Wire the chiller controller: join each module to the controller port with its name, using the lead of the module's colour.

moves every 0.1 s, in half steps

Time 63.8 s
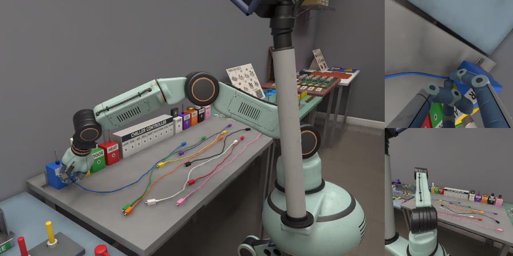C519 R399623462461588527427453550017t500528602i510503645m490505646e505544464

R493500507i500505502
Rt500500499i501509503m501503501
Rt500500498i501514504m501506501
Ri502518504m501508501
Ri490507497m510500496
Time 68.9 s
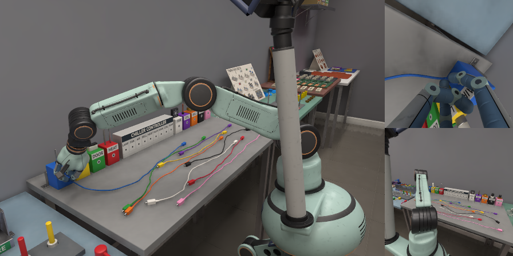C519 R396622461461588527427453550015t500528603i505504644m488497645e503548463

Rt500500498i505503500m496505499
Ri508505499m492505499
Ri508506499m492505499
Ri509506500m492505499
Ri508505502m491506499
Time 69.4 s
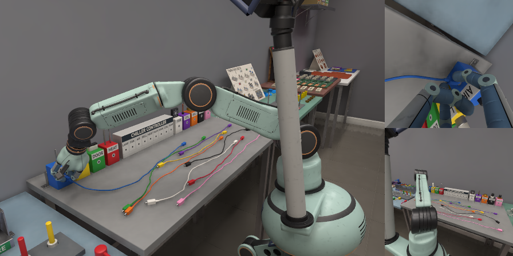C519 R396622461461588527427453550027t500528600i513510643m481501642e503548463

Rt500500501i505503502m490508501
Rt500500502i502501502m494506503
Ri500499502m503504504
Ri499498502m508502503
Rm509501502
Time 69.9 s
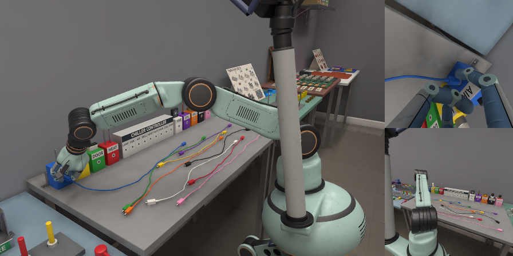C519 R396622461461588527427453550032t500528602i517511646m478509646e503548463

hold
Ri500499500m507501500
Rm508501500
R499498499m510502499
R503484497m511502498
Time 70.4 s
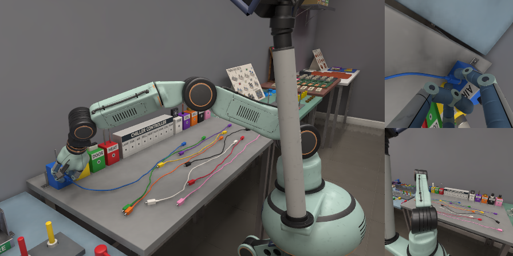C519 R396622461461588527427453550028t500528602i517510646m483509648e503548463

R511468497500504500500
R536458517499514499500m506499497
R559458542499526499500m496498500
R570472563499532499500m493499501
R573490574499536499500m493500501
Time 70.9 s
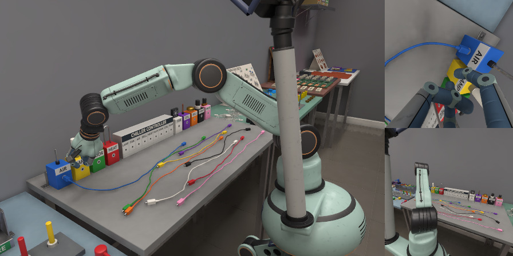C519 R407612469466588532437453562026t500528602i517509646m488509646e510535467

R573500580500536497500m495500501
R573502580500536497500
R573502577500538497500
R573502577499538499500
R571502579499536499500
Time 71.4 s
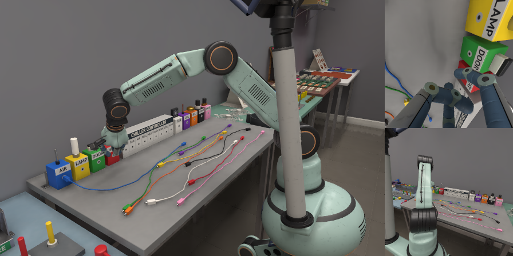C519 R429613492480589541463454581028t500528602i517509646m484509646e520523476

R571502579499536499500
R571502579500536497500
R570502580500536497500
R569502579499536499500
R570502580499536499500
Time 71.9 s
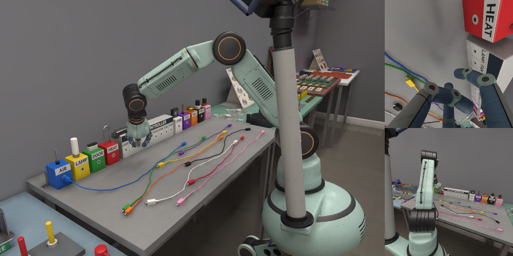C519 R449613514495590544492456589028t500528602i517509646m483509646e528516485

R570500580499536499500
R570500580499536499500
R570502580499536499500
R572502581500536500500
R572504581500536500500
